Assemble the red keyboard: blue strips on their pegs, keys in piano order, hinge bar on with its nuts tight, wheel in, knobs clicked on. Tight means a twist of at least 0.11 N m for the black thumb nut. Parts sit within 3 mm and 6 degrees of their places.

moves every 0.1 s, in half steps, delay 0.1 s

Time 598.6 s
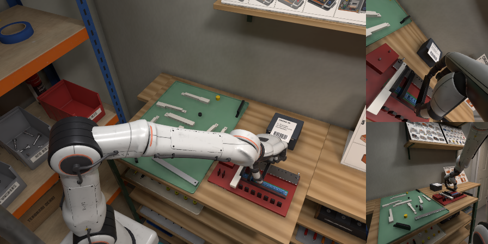C546 R556712390524597490552496585055t521514676i521617678m509564589r486560580l469560572e437606340

hold
hold
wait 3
R498498502
hold
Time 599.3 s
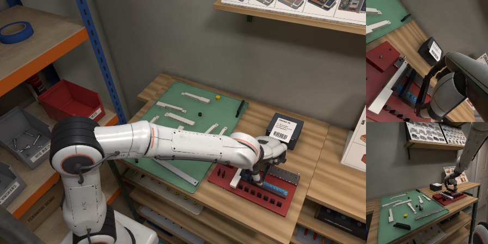C546 R556712390524596490553496585055t521514676i521617678m509564589r486560580l469560572e437606340

R498498500
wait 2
R498500500
R496504501502500502500
R492506501
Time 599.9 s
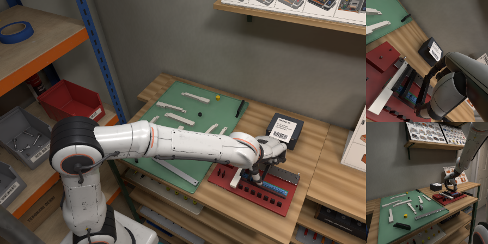C546 R556712390524597490552496585055t521514676i521617678m509564589r486560580l469560572e437606340

R494508501502500502500
R496508501
R498510500
R498510500
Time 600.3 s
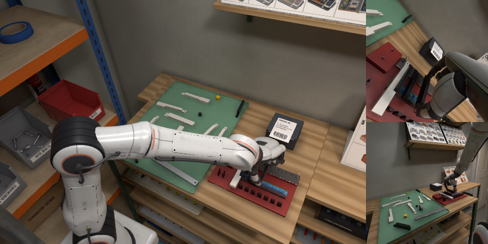C546 R555714391523597491553495585055t521514676i521617678m509564589r486560580l469560572e438606340

R498508500
R500506498
R500506500
R498508500
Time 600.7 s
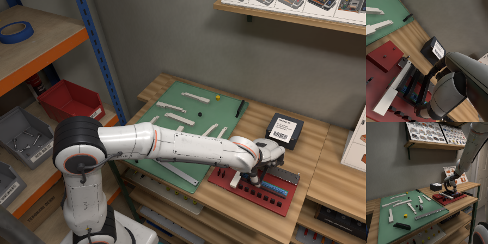C546 R555716391523597491553495585055t521514676i521617678m509564589r486560580l469560572e439606341

R498508500
hold
hold
hold
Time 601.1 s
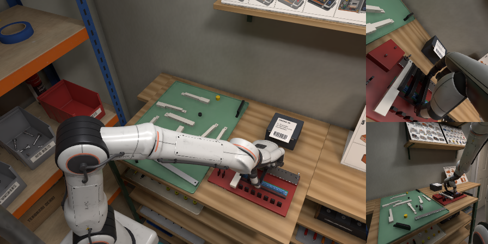C546 R555718391523597491552495585055t521515676i521617678m509564589r486560580l469560572e439606341

Rt500505500i500495500
Rt499500500i500499500
R498496500t500499500i500501500
Rt500498500i500502500
R498494498t500498500i500502500
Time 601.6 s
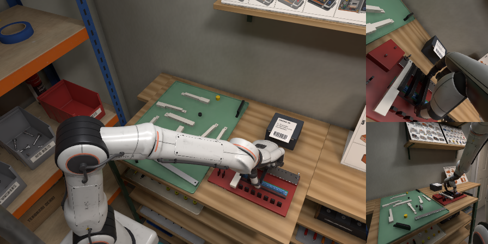C546 R555717391523597491553495585057t521513676i521619678m509564589r486560580l469560572e439606341

R498492498t500497500i500503500
R498476498t500494500i500506500m500499506r500500504l501498504
R500460500t500495500m500499508r500498505l500498504
R500454500m500500508r500496506l501497508
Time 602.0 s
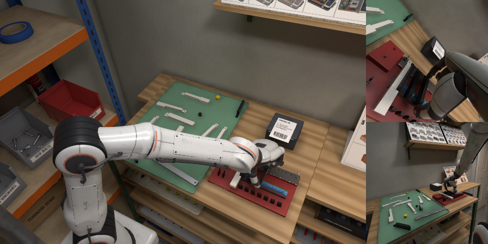C546 R555714391523597492552495585063t521509677i521623678m509563592r486560582l469558574e437605340

R498462500t501500500m500500508r500498508l500499505
R498476500m500499507r500500506l501500505
Rm500499506r500500506l500500502
Rl500500502
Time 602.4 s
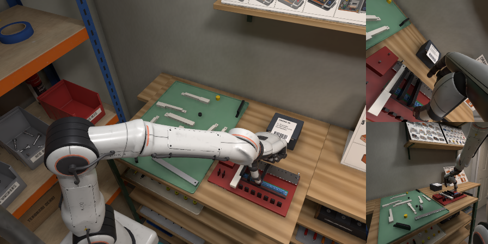C546 R555707391523597491553495585065t521508676i521625678m509562603r486558590l469557581e435605339

Rm500500502r500500503l500500502
R498498500t500497500i500503500l501500502
R489488511t500491500i500508500
R479480529500498500500t500486500i500513500l501499501
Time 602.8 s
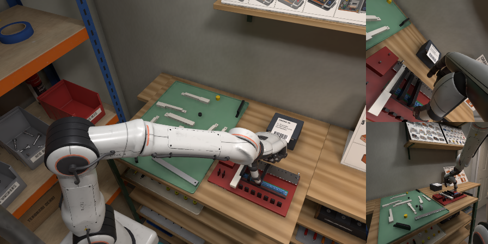C546 R554707391523597491553495585067t521506677i521627678m509562605r486557594l469557583e434605339

R460480551500490500500t501488501i501512500
R446488569500480500500t500486499i501511499l500499501
R437494576500470500500i501509498
R439496578500462500500t500494498
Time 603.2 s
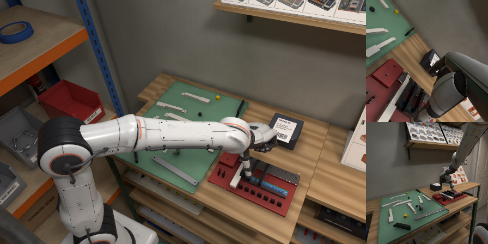C546 R543704406524597494540495592095t521487676i522644677m509562605r486557594l470556584e430604340

R444498582500458500500
R448500585500460502500
R453498589500460502500t500499500
R457498592502458502500
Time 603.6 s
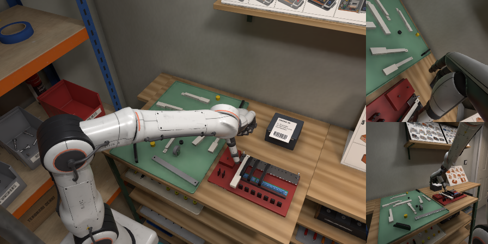C546 R532703425526597500510497599099t522485675i522647676m509562605r486557594l469555584e433605343

R461498594502460502500
R464500595502462502500
R466500597502462502500
R468498597502462500500
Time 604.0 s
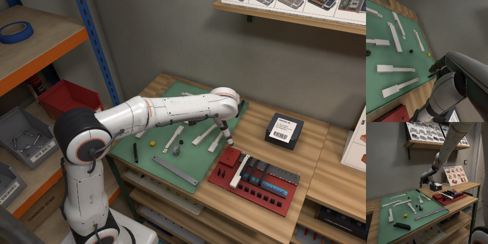C546 R525704444524597506484498599099t522485675i522648676m509562605r486557594l469555584e441608352

R470498597502462500500
R470498597502462502500
R470500597504462501500
R468498597504464499500
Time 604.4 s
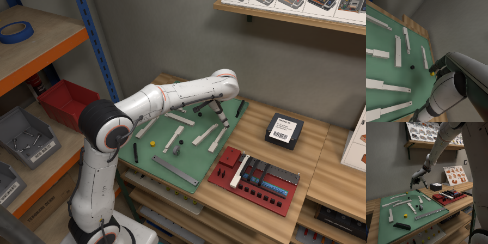C546 R518704466522597512457498590099t522485675i522648676m509562605r486557594l469555584e450614364

R468498595502464500500
R466498595502462500500
R463504593502462500500
R461508594502464500500
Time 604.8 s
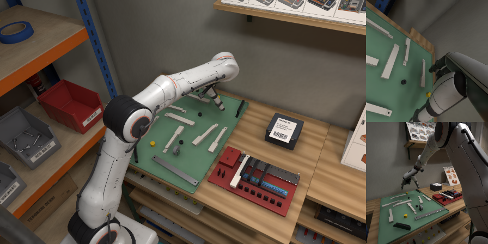C546 R510704487518597518433499574099t522485675i522648676m509562605r486557594l469555584e458626380

R461520590502466500500
R464534581504472501500
R472554564504482501500
R483568540502490500500
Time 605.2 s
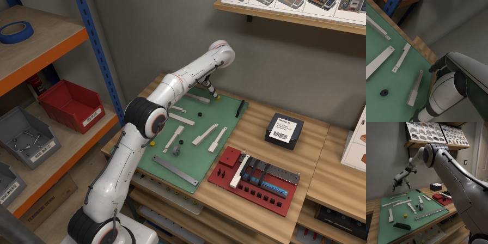C546 R501712508513597522416499555099t522485675i522648676m509562605r486557594l469555584e463645396

R492560519
R499540504
R502516498
R501504496
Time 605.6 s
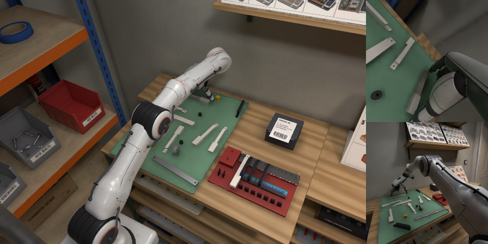C546 R500722511512597522415499553099t522485675i522648676m509562605r486557594l469555584e464649398

hold
hold
hold
hold
hold
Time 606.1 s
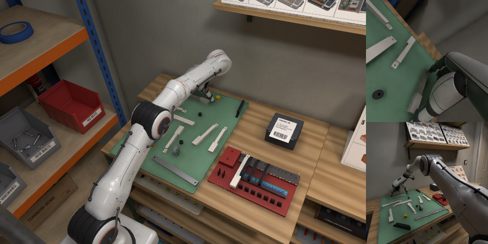C546 R500722511512597523416498554099t522485675i522648676m509562605r486557594l469555584e464648398

R501498496
hold
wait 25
R494502499502498500500
R490508499
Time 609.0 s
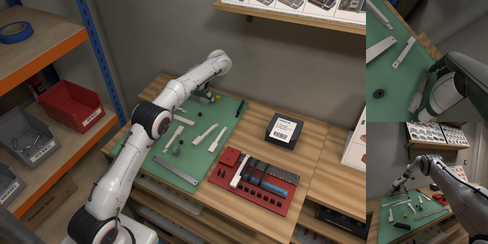C546 R500722510512597523415498553099t522485675i522648676m509562605r486557594l469555584e463648398

R492512497
R496510499
R498506498
hold
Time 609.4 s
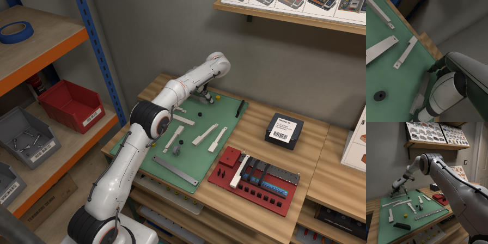C546 R499725511512596523415498553099t522485675i522648676m509562605r486557594l469555584e463647398

hold
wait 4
Rt500502501i500491502
Rt500507501
Rt500501501i500494502
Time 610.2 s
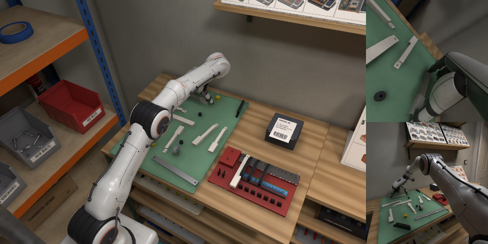C546 R499725511512596523415498553096t522486676i522643677m509562605r486557594l469555584e463647398

Rt500507502i500491502m500500498r500500498l501500499
Rt500509503i500488502m500499495r500500496l501501496
Rt500511503i500490501
Rt500510503m500500495r500500496l501501496
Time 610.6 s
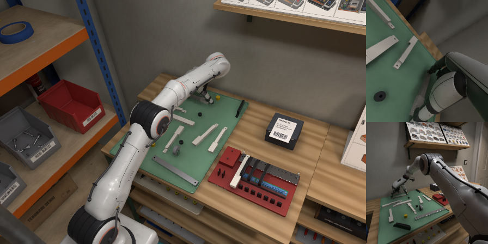C546 R499724511512596523415498553094t521486676i522640678m509562602r486557591l470556582e463647398

Rm500500495r500500496l501501497
Rr500500496l501501497
R500496498m500500496r499501496l500501497
R500476498m500500496r499501496l500500497
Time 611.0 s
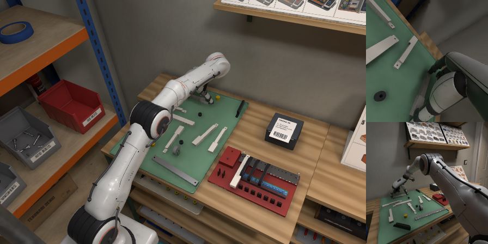C546 R499725510513596523415498553094t521486676i522641677m509561597r486557587l470557578e463647398

R499452496m500500496r499501496l500501497
R506426481500504502500m500500496r500501496l500501497
R513416462498510502500
R522426435496520502500m500501497r500502497l500501498
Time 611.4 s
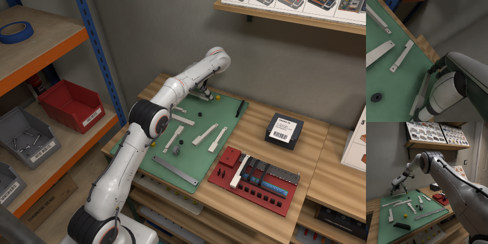C546 R500713508512597523416498555094t521486676i522641677m509562591r486559582l469559574e462641394

R527452414495530505500
R534474401495538505500m500502498
R534486399495542505500
R536494399495544505500
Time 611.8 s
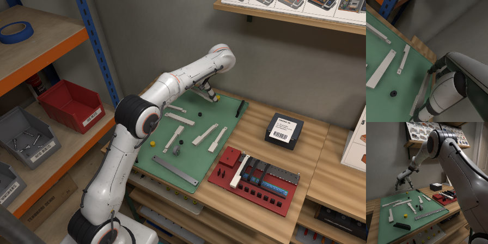C546 R507704489515597517432497574095t521486676i522641677m509563589r486560580l469559572e456623377

R536496399495542507500
R536498399495542507500
R536498399495542507500
R536498399495542507500
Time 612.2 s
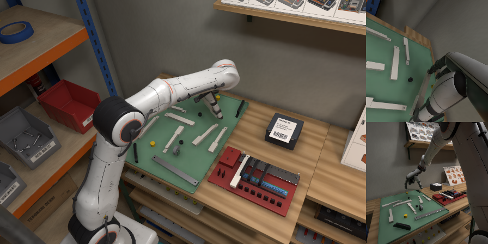C546 R516704463513599509465496594095t521486676i522641677m509564588r486560580l469559572e449613362

R536498401495542505500
R538498398495542505500
R538498398497542506500
R537498397497542506500
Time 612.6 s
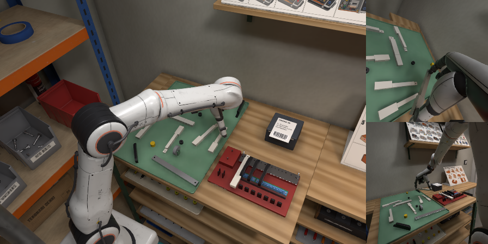C546 R524704441510599504498497600095t521486676i522641677m509564588r486560580l469559572e442608350

R537498397497542506500
R538498398499544506500
R538498398499542506500
R537500397499540506500
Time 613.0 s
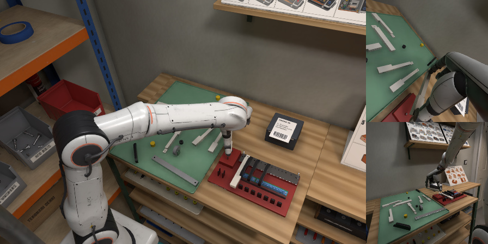C546 R531704421505600502527497596095t521486676i522641677m509564588r486560580l469559572e435605342

R538502398499538506500
R538510400499530504500
R533518409498520502500
R523526439496510501500
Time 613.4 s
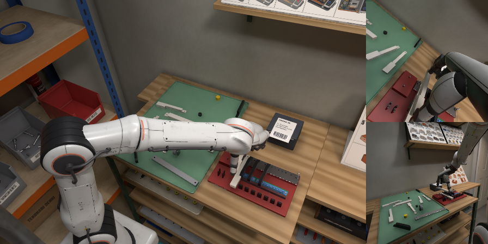C546 R539705399501600503551497586095t521486676i522641677m509564588r486560580l469559572e433605339

R512530468496504499500
R505522489
R502506498
hold
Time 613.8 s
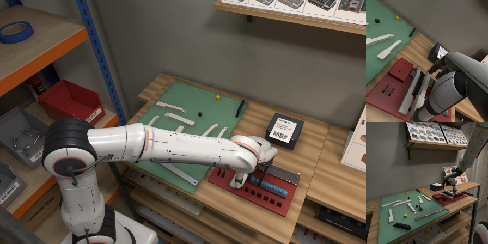C546 R541711392501600502554498584095t521486676i522641677m509564588r486560580l469559572e434605339

hold
hold
hold
R498498502
hold
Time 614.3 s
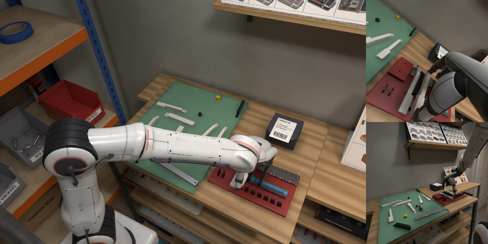C546 R541711392501600501554498584095t521486676i522641677m509564588r486560580l469559572e434605339

hold
hold
R498500500t501509502r499501499
R500504498502498502500
R500506498504498503500
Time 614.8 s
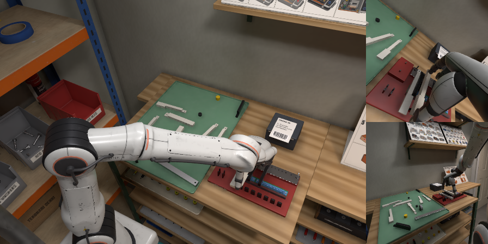C546 R541711392501600502553498585095t522486676i522641677m509564588r485561579l469560572e435605339

R500506498
R500506500
R502504498
R500502498498500498500
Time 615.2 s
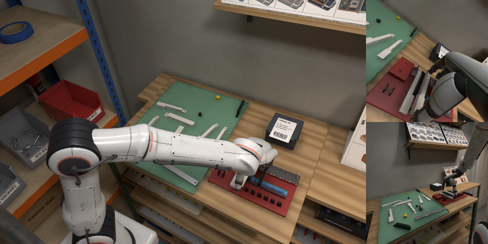C546 R541713392500600503553498585095t522486676i522641677m509564588r485561579l469560572e437605339

R498500500495500493500
R494500503495500489500
R492502503492500487500
R490504503490500483500
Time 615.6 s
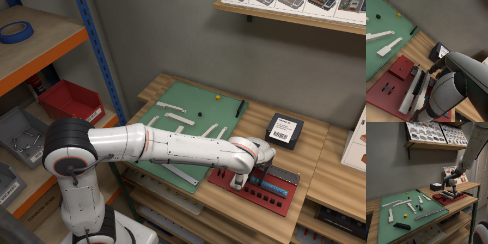C546 R541713392507600498553498585095t522486676i522641677m509564588r485561579l469560572e433605339

R489504505487500477500
R491504505487500479500
R492502503490498485500
R496504502495496491500
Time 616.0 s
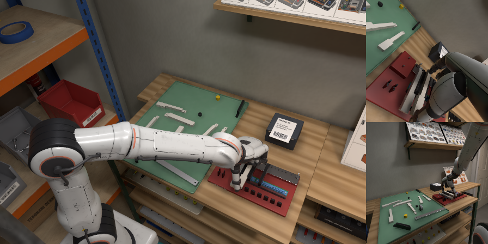C546 R540714393521597490552498585095t522486676i522641677m509564588r485561579l469560572e427604338

R498508500
R500510500500500500500
R498508500500502500500
R498506500500502500500
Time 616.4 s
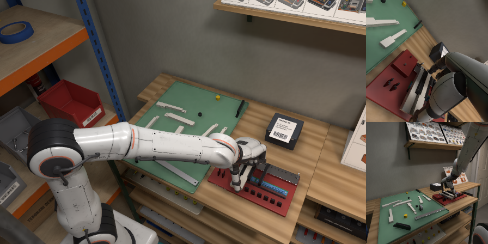C546 R540716393522597489552498585095t522486676i522641677m509564588r485561579l469560572e427604338

R500506498
R500508498
R498508500
R498506500
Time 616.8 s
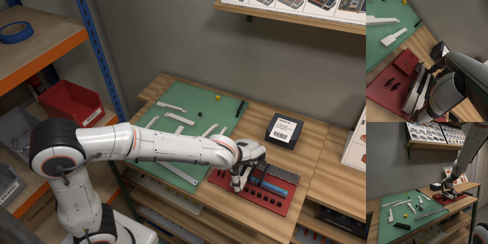C546 R540718393522597489552498585095t522486676i522641677m509564588r485561579l469560572e428604338

hold
hold
Rt499507502i500492502
Rt500503501i500497501
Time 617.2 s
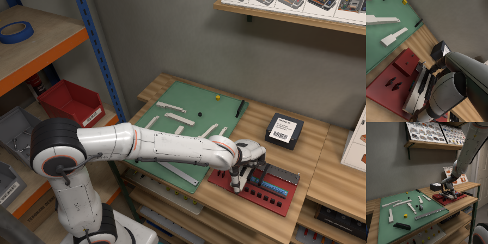C546 R540718393522597489552498585095t522486676i521641677m509564588r485561579l469560572e428604338

R500496500t500499500i500501500
Ri500501500
R498496498t500498500i500502500
R496496497t500498499i500502500
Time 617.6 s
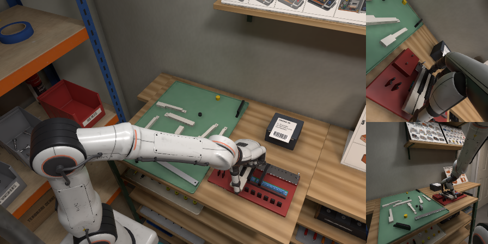C546 R540718393522597489552498585098t522485675i521644677m509564588r485561579l469560572e428604338

Rt500497499i500506499m500499506r500498503l500499502
Rt500499500m500499508r500497509l501497507
R500500498t499501500i500503499m500499508r500499507l501498505
Rt500502501m500500509r500499504l501498507
